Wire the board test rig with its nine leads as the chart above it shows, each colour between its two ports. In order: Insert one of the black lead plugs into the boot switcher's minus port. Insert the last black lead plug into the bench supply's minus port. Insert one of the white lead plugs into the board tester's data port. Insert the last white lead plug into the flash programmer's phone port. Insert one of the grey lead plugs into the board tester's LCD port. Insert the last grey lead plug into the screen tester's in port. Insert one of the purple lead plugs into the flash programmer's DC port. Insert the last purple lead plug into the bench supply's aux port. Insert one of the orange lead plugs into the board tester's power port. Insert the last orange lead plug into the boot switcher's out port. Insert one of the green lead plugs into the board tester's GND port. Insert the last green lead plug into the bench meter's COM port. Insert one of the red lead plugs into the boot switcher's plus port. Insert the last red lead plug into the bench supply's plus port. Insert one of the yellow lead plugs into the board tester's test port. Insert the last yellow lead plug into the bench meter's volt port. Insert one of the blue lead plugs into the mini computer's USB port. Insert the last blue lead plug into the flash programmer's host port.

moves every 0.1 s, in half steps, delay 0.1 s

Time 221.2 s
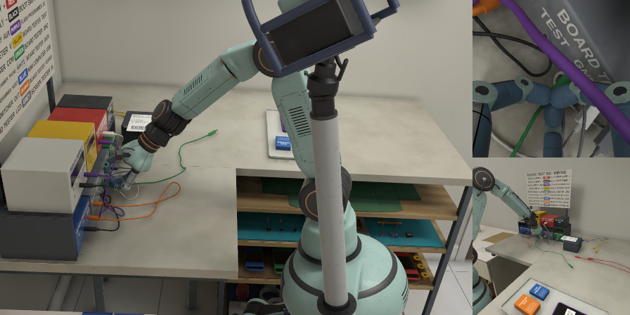C530 R429697544439579488462485591000t500493633i505504630m492507633e529591530

R479504499
R479502499
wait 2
R477500498
R476498496
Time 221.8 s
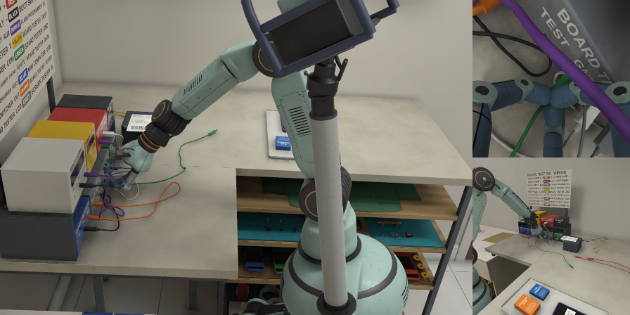C530 R429696544439579488463485592000t500493633i505504630m492507633e529591530

hold
hold
R478504500
R477508503
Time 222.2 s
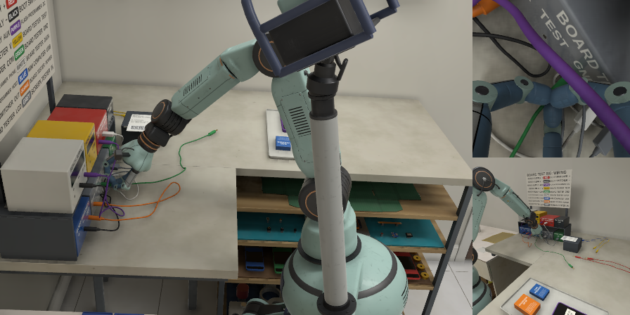C530 R429696544439579488463485592000t500492633i505504630m492507633e529591530

hold
hold
R478504500
R477502498
hold
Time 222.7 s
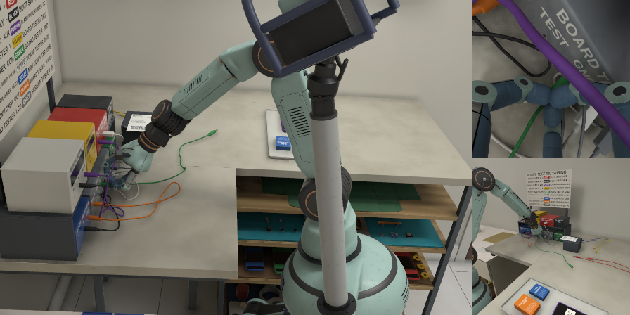C530 R429696544439579488463485592000t500492633i505504630m492506633e529591530

hold
R488502499i480487479
R497502499t500514488i486491486m518488481
R499504498t500501496i499498497m505496493
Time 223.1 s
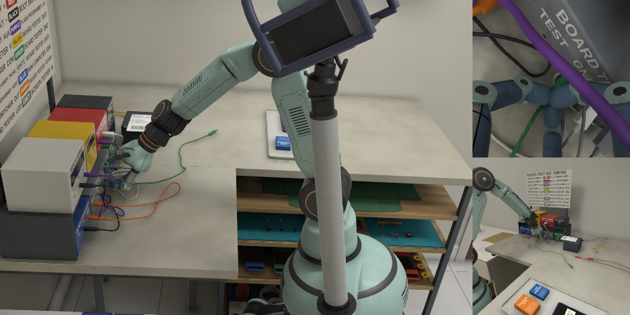C530 R429696544439578488463485592000t500492633i505504630m492506633e530591530

Rt500491500i509504502m494502499
R502502499t500490501i511506503m492503500
R509500500t500491502i511507504m491503501
R527498500i510505504
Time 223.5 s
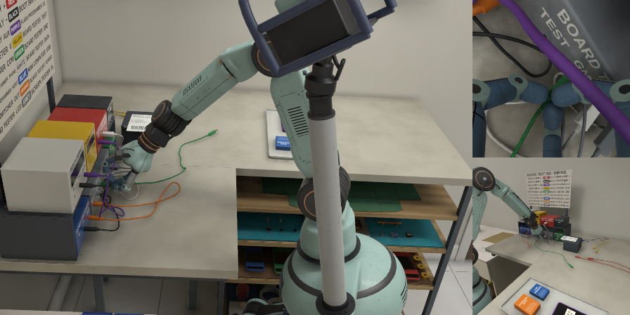C530 R430697544439578488463485591014t500484633i512507631m487508632e530590530

R545496500499502498500t500499500i503501501m498501500
R563492504496510493500i499499500m501500500
R572490511494520487500
R569490526491526482500
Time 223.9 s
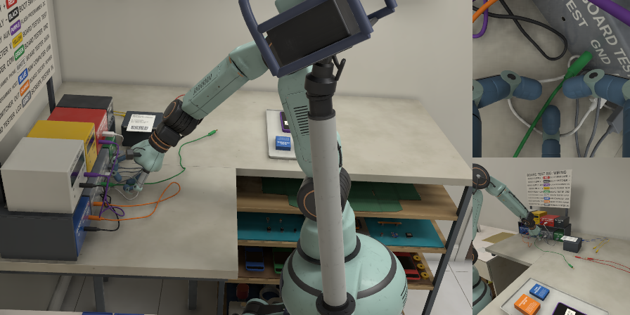C530 R441695545441580490467488594021t500482633i517509633m484509632e540586527

R556490541492528479500
R543490555491534478500
R534490563491538478500
R531492567494540479500
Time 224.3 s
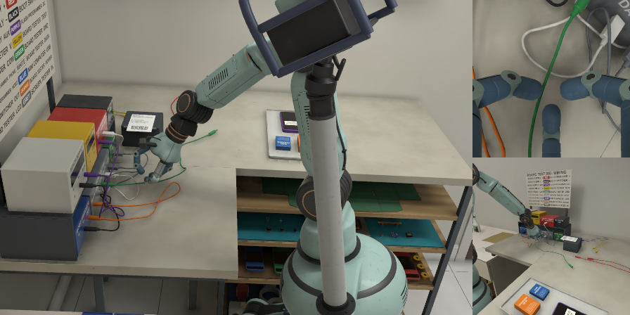C530 R452693554451587496489498599020t500482633i516509633m485509632e545585526

R530490570496544478500
R530488572496550478500
R530490574497552477500
R534490577500556478500
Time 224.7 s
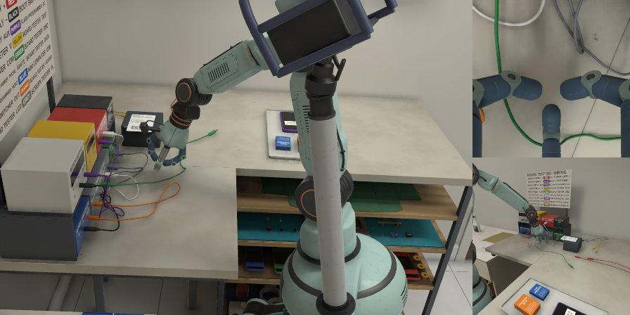C530 R460691570466594506523502597020t500482633i516509633m485509632e543586527

R535488579504560478500
R534488581508564480500
R536488585511566481500
R537488587514566484500
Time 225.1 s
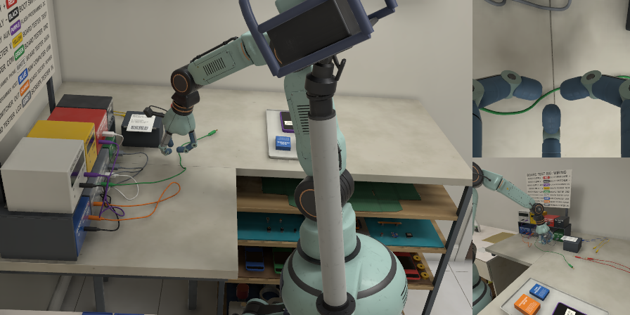C530 R468688587487597519563493577020t500482633i516509633m485509632e539587531

R538488589518566487500
R538488590521566487500
R540486594524564490500
R541486596528560493500
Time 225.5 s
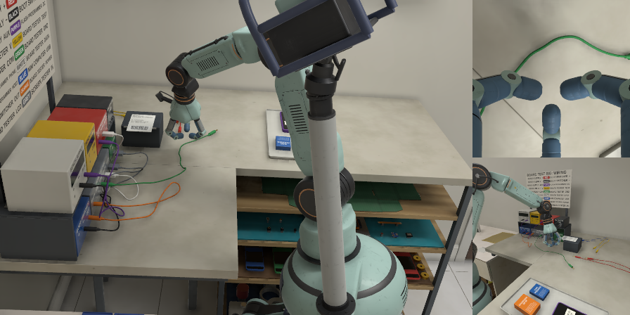C530 R477686607509594532591479536020t500482633i516509633m485509632e532591537

R543488595530556494500
R538498586527546496500
R530510568521534496500
R517522538514522497500
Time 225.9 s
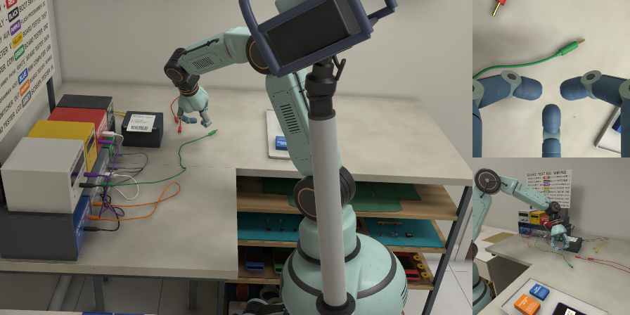C530 R487684626526587542596473496020t500482633i516509633m485509632e527595545

R504530513509510500500
R499520503506504499500
hold
hold
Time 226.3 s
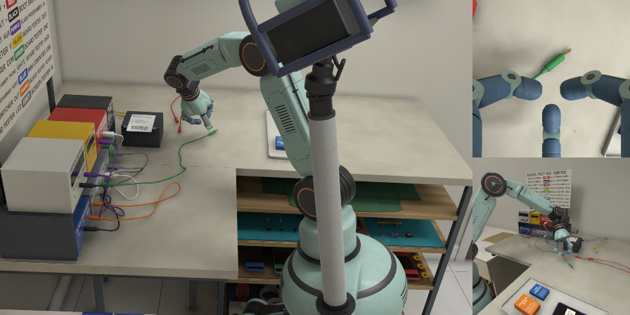C530 R488689630531584545595473486020t500482633i516509633m485509632e525597547

hold
R507520510
R515538521500502500500
R516546528
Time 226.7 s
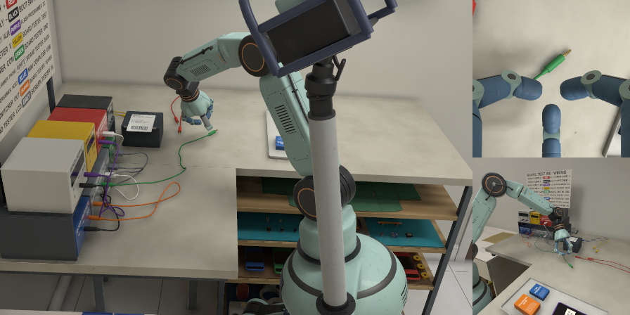C530 R489692631531584545595472486020t500482633i516509633m485509632e524599549

R514544524500502500500
R510538515500502500500
R505530506
R504524503
